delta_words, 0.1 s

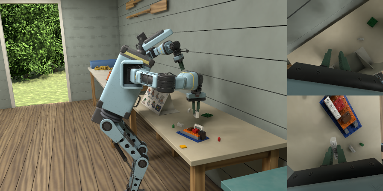R 318 488 1555, 0 100 1, -99 0 -14, 14. L 326 290 2170, 31 95 1, -44 15 -88, 24. Base. Camera 615, -1 23 97, 100 4 0

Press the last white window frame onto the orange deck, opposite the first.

R left 16 near 51 ccw 9 close 14 L right 0 B500500500
